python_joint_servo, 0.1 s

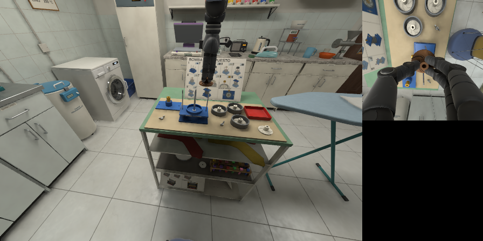R joints 142 16 -126 94 -69 47 -17, 754 -56 255, 0 0 -100, -100 3 0, 10, tips 0 -17 176, 15 14 177, -15 16 178. Torso joints 458. Base. Camera 140 7 465, 77 8 -63, 11 -99 0
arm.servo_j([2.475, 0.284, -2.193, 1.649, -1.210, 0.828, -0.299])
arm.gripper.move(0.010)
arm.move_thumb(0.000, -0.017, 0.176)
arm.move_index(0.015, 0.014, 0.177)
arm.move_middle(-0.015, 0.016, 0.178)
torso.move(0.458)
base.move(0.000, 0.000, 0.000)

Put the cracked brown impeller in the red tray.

arm.servo_j([2.469, 0.339, -2.228, 1.672, -1.214, 0.796, -0.347])
arm.gripper.move(0.000)
arm.move_thumb(0.000, -0.009, 0.173)
arm.move_index(0.015, 0.010, 0.176)
arm.move_middle(-0.015, 0.010, 0.176)
torso.move(0.457)
